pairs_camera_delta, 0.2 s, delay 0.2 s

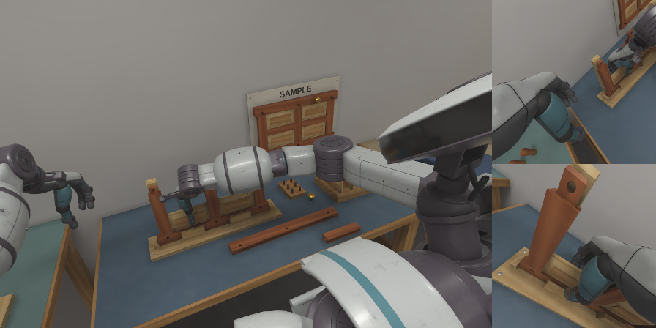R -220 195 1083, 8 85 52, -40 -45 80, 51, tips 22 24 153, 34 95 155, 9 94 155. L -472 138 795, 8 86 50, 8 49 -87, 61, tips 21 -17 153, 34 -99 155, 9 -99 154. Base. Camera 1610, -9 -86 -50

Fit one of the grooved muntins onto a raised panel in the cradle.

R: position x=-1 y=-7 z=-4 grip=+3 thumb thumb_x=+0 thumb_y=-3 thumb_z=+0 index index_x=+0 index_y=+0 index_z=+0 middle middle_x=+0 middle_y=+2 middle_z=+0 | L: position x=+0 y=+0 z=+0 grip=+1 thumb thumb_x=+0 thumb_y=+0 thumb_z=+0 index index_x=+0 index_y=+0 index_z=+0 middle middle_x=+0 middle_y=+0 middle_z=+0 | base forward=+0 left=+0 turn_left=+0.0
